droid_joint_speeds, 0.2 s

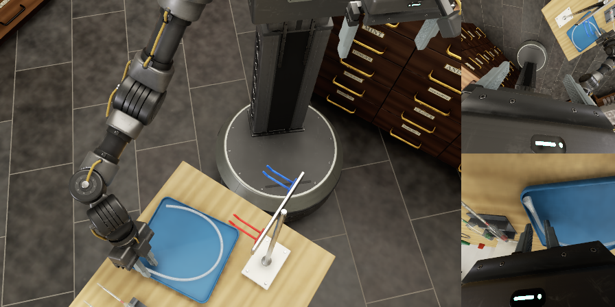R joints 21 28 23 52 -65 -42 151, 550 -489 30, 44 27 -86, -81 53 -25, 23. L joints 158 -4 -119 97 -40 63 -157, 387 -26 631, 0 0 -100, 0 -100 0, 110. Torso joints 861. Camera 781 -305 1160, -42 5 -91, 13 99 0

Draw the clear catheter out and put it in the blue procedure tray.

[0.06, 0.02, 0.08, 0.23, -0.32, -0.18, 0.33, 0.67, 0.00, 0.00, -0.01, 0.00, 0.00, 0.00, -0.01, 0.00, 0.000]
